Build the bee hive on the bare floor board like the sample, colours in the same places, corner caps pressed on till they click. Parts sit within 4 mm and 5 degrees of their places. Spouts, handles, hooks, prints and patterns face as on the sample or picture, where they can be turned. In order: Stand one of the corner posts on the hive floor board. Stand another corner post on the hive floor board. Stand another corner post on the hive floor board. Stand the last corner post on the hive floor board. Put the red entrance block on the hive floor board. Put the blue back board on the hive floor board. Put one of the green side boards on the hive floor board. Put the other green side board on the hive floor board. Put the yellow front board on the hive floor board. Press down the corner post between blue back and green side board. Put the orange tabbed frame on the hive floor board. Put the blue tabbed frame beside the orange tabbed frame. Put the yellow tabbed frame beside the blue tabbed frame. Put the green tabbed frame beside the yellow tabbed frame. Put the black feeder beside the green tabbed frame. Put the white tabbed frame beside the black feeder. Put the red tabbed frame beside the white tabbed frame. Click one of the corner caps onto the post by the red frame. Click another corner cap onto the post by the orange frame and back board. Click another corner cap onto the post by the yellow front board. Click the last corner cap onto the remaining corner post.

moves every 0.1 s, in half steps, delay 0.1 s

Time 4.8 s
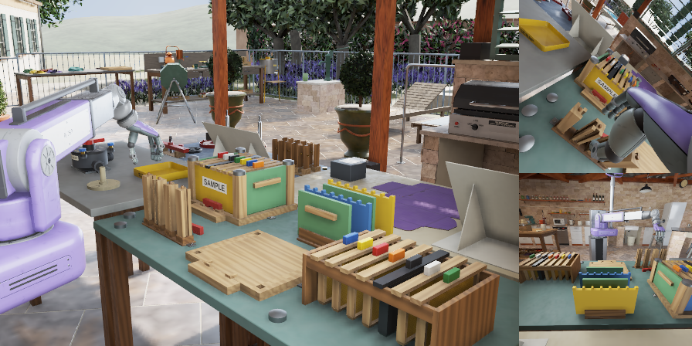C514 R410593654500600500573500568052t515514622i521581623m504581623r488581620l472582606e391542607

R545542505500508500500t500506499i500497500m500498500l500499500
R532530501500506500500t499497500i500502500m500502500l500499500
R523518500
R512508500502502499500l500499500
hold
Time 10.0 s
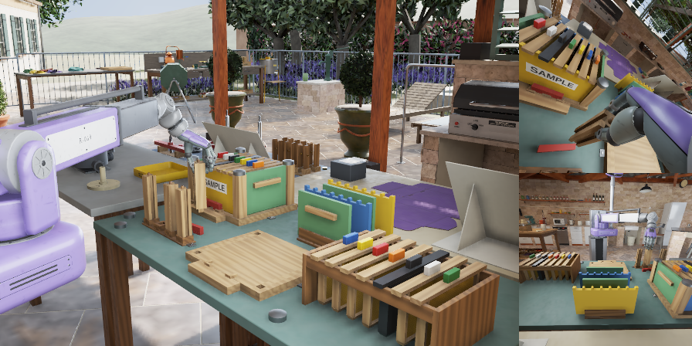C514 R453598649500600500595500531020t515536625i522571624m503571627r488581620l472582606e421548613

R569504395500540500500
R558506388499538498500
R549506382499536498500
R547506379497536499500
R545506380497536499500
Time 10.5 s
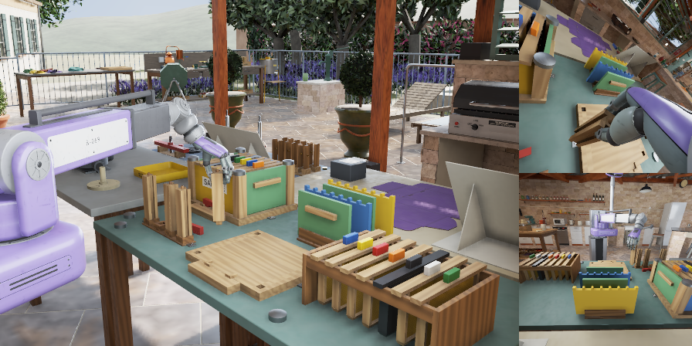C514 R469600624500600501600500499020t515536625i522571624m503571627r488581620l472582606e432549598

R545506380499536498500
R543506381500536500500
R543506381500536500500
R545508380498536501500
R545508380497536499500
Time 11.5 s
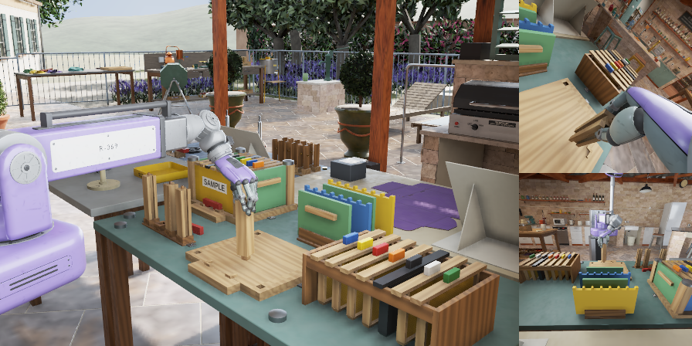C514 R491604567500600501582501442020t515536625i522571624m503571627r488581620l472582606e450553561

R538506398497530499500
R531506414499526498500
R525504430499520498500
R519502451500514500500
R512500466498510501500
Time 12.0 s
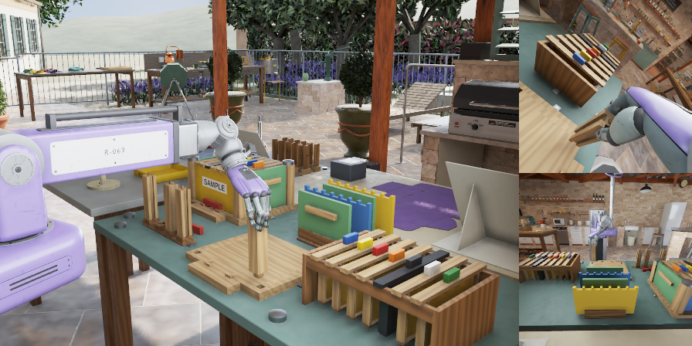C514 R499605546500600501567500426020t515536625i522571624m503571627r488581620l472582606e459554547

hold
hold
hold
R501498497
hold
hold
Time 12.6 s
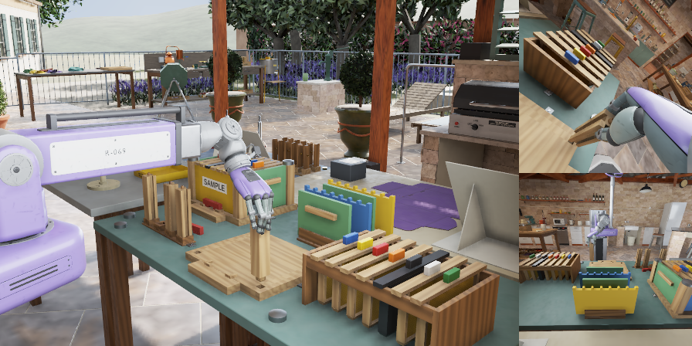C514 R500605543500600500565500424020t515536625i522571624m503571627r488581620l472582606e461554544

hold
hold
hold
R500500500
R498500501
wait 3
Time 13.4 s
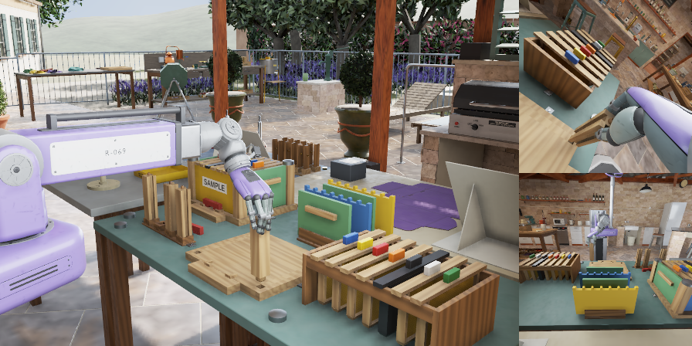C514 R500605543500600500565500424020t515536625i522571624m503571627r488581620l472582606e461554545

R502510499
R503520501501500502500
R503528501
R501526502503498501500
R500526500
R500524500
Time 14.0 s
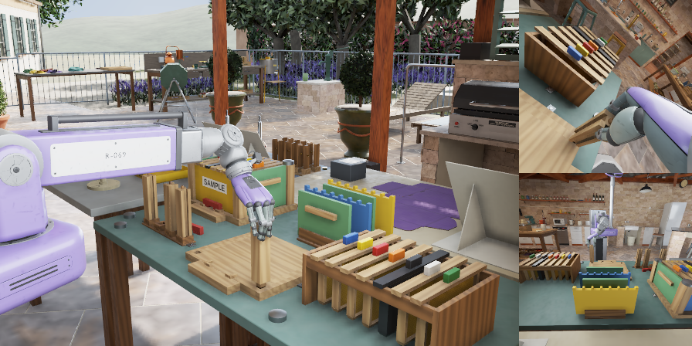C514 R500610544499600501565501424020t515536625i522571624m503571627r488581620l472582606e462558545

R499526498
R500528500
R500530500
R500528500
hold
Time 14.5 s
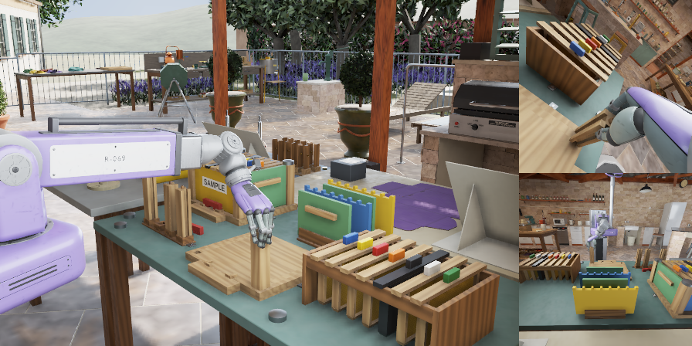C514 R500614544500600501565501424020t514536625i522571624m503571627r488581620l472582606e462561544

hold
hold
Rt499495500i500499500m500501500
Rt500474500i500509500m500511500
Rt503470498i500515500m500515499
Rt506474497i500515499
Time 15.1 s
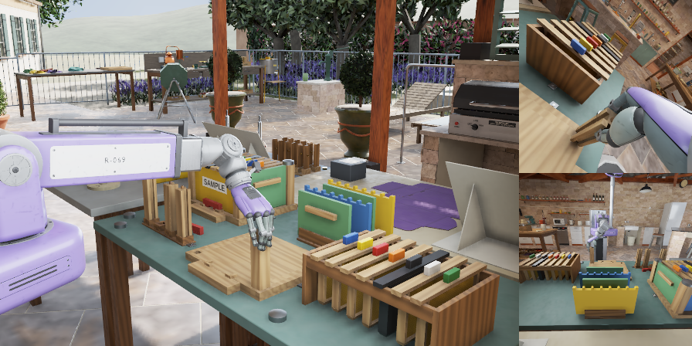C514 R500616544499600501565501424027t515531625i522573624m502574627r488581620l472582606e462563544

Rt502491497i499503500m501502498
Rt498501499i499496500m501496498
Rt496505500i499496500m501495498
Rt498505500i499498500m501497498
Ri500499499
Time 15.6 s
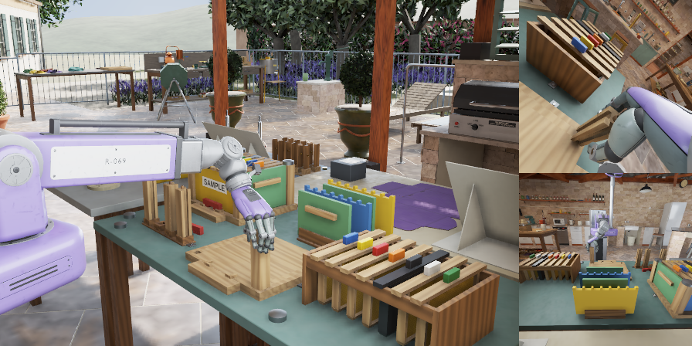C514 R500617544499600501565501424056t516511623i522581624m503581625r488581620l472582606e462563544

Rt500503500
hold
hold
R500488500
R500470500
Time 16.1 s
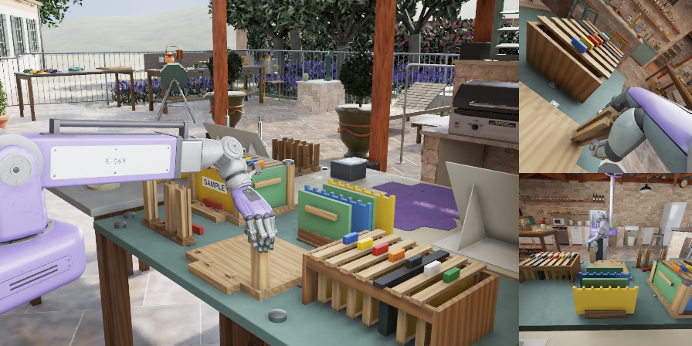C514 R500617544499600501565501424050t515515623i521580623m504580623r488581620l472582606e462563544

R500442500
R497420502
R486408518t500500499
R471408540
R453432567
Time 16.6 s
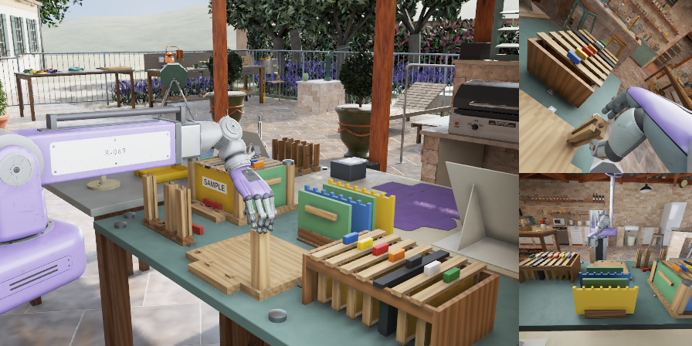C514 R499603545499600501565501424050t516515622i521580623m504580623r488581620l472582606e461552545

R436464587
R429490598
R427500602
R427504602500502500500
R427504602
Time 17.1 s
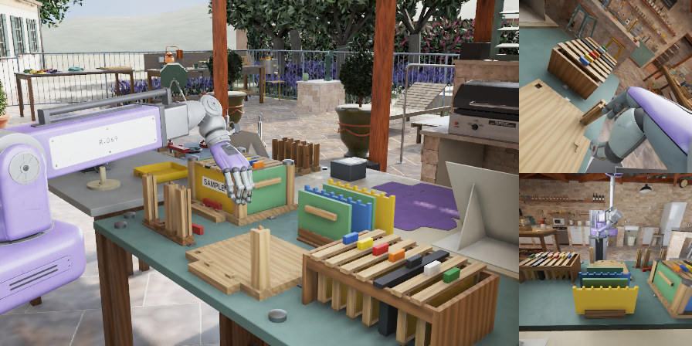C514 R485594565500600501565501424050t516515622i521580623m504580623r488581620l472582606e450545563

R427504602
R427504602
R425504603
R427504602
R429506601
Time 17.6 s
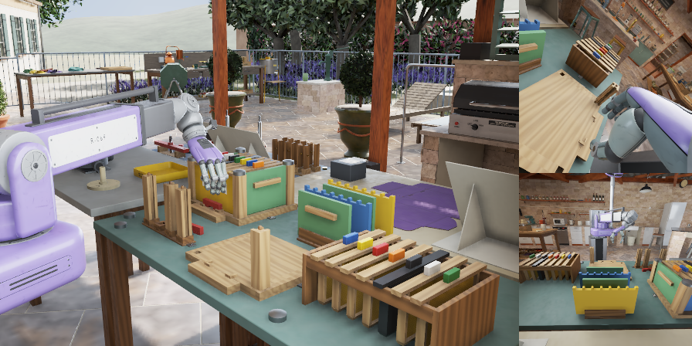C514 R467595590500600500564500424050t516515622i521580623m504580623r488581620l472582606e436546585

R429506601
R429504598500500500500
R429504598
R429504601
R429504598
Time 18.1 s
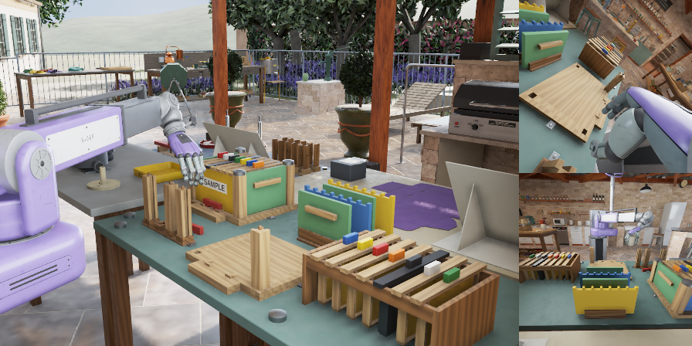C514 R450597615501600500564499424050t516515622i521580623m504580623r488581620l472582606e422547609

R433504594
R439506583
R449510570
R461514555
R476516534
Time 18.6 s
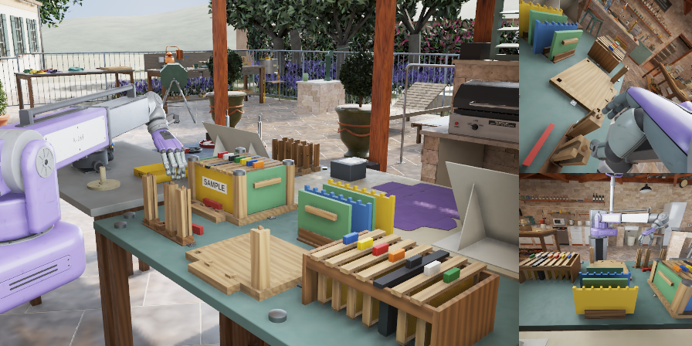C514 R434599637501600500564499423050t516515622i521580623m504580623r488581620l472582606e410549631

R489516516
R497510502
R499504498
R501498497500500500500
hold
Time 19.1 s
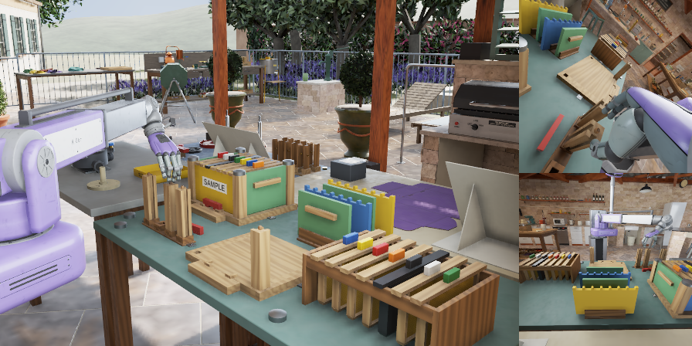C514 R431602642500600500564500424050t516515622i521580623m504580623r488581620l472582606e407551635

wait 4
R501496494
hold
hold
hold
R501508497
R499518498
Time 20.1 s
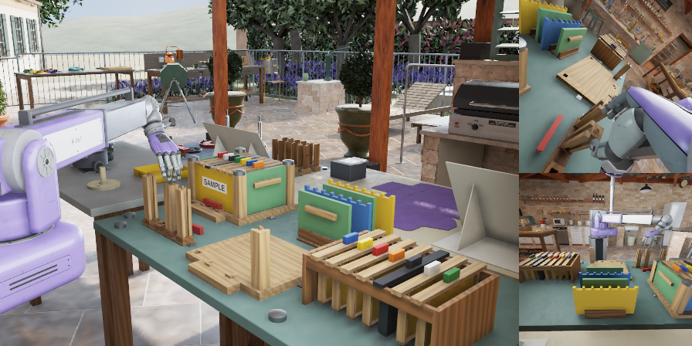C514 R431602642501600500564500424050t516515622i521580623m504580623r488581620l472582606e407551635

R499534498501498502500
R498542497
R500542496
R501532497
R501522497
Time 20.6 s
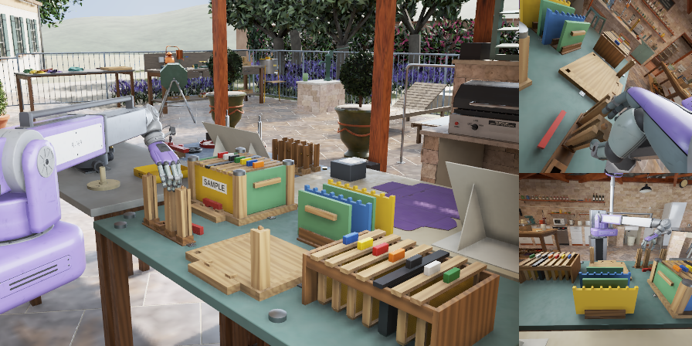C514 R431610642500600500565500424050t516515622i521580623m504580623r488581620l472582606e407558635

R501518497
hold
hold
hold
Rt499506500i500492500m500493499
Rt499521500i500489501m499487501
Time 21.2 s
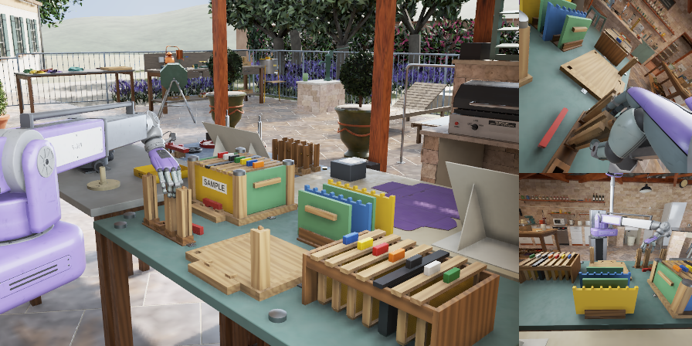C514 R431614642500600500565500424050t516515622i521580623m504580623r488581620l472582606e407562635

Rt500528499i501489501m499486501
Ri500489500m500486500
Rt502525495i499483497m501484497
Rt504533488i499478495m501481495
Rt505542481i499480495
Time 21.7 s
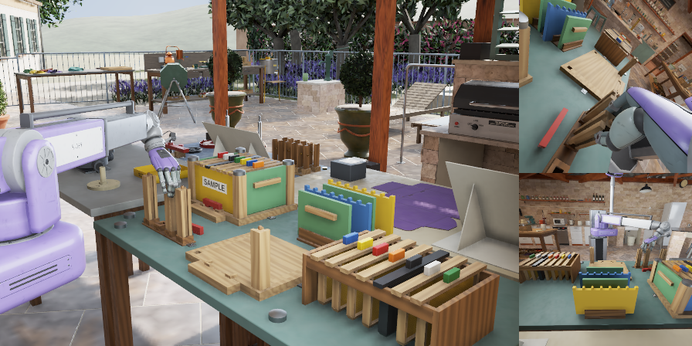C514 R430614642500600500565500424021t515532624i522568624m503568625r488581620l472582606e407561635

Rt505544479
Rt504545478
Rt503545477
hold
R502502496
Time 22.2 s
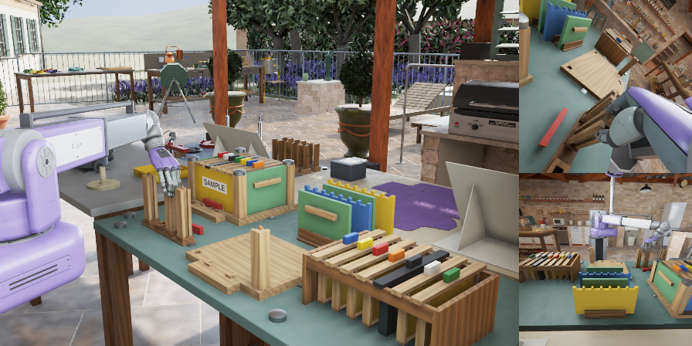C514 R430614642500600500565501424020t515534625i523569624m503569627r488581620l472582606e407561635

hold
R502494496
R501482497
R507458500499498498500
R515430505499496498500
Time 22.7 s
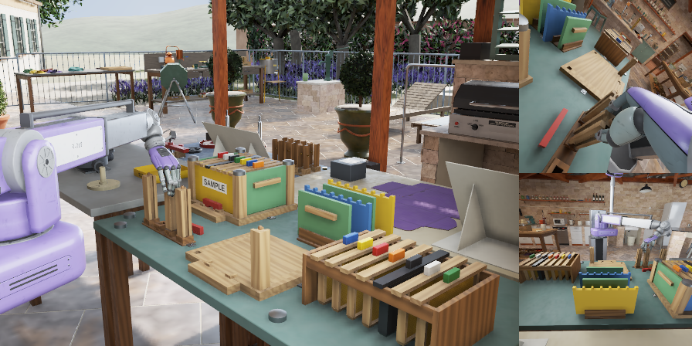C514 R431612642499600501565501424020t514535625i523570624m503569627r488581620l472582606e407560635

R538420516500488500500
R565430532500478500500
R596454544500468500500
R609482543500462500500
R617498526502458499500
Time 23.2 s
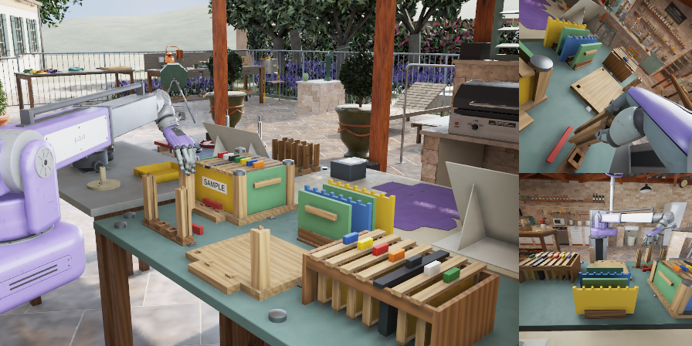C514 R445597649499600500577500436020t514535625i523570624m503570627r488581620l472582606e415548638

R617504502502456499500
R614506478502456499500
R612506456502456499500
R606506436502456499500
R602506422501458497500
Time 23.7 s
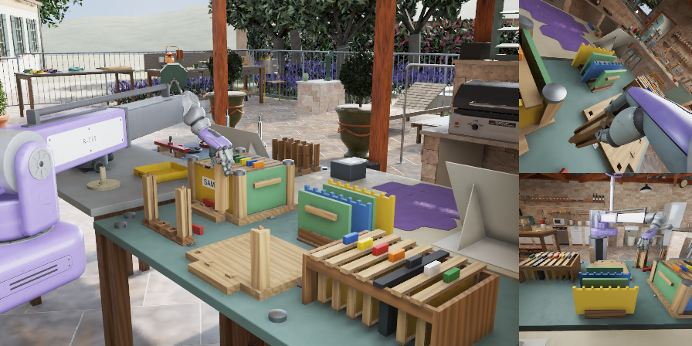C514 R472599647499600500594501467020t514535625i523570624m503570627r488581620l472582606e435548630

R597508413501460497500
R594508408502460499500
R593508407502460499500
R592508405502462499500
R589508409502462499500
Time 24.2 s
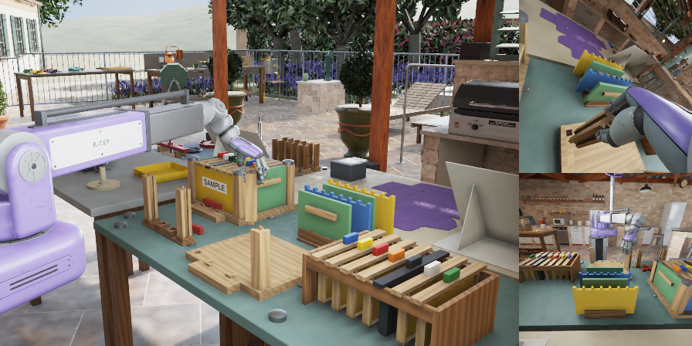C514 R495601626500600500600500501020t514535625i523570624m503570627r488581620l472582606e454550603

R591506408500462500500
R591506408500462500500
R589506409502462499500
R589506409501462497500
R591506408501462497500
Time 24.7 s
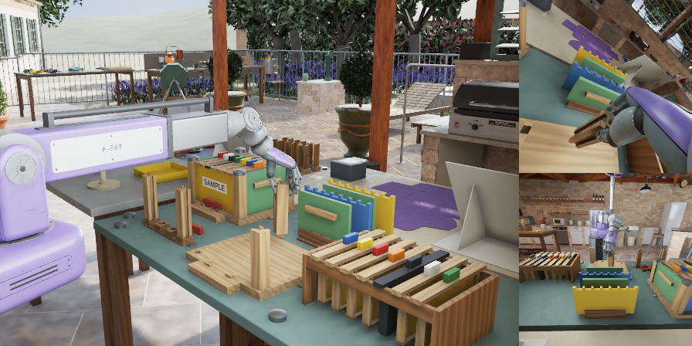C514 R517603605499600500595501533020t514535625i523570624m503570627r488581620l472582606e474552576

R589506412499464498500
R583506417500466500500
R574504426500468500500
R560504437502474499500
R544502454501480497500
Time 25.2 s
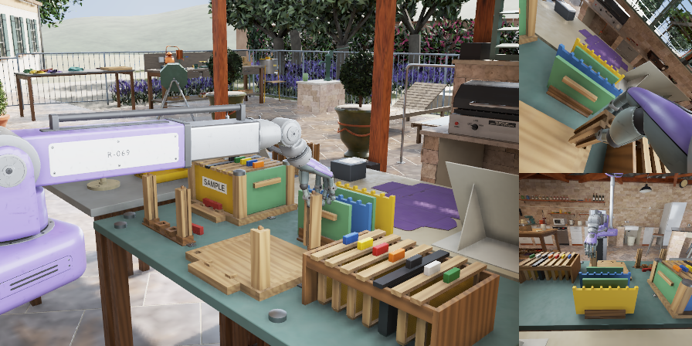C514 R537605585500600500581500558020t514535625i523570624m503570627r488581620l472582606e495554553

R529500468499488498500
R517498482500492500500
hold
hold
hold
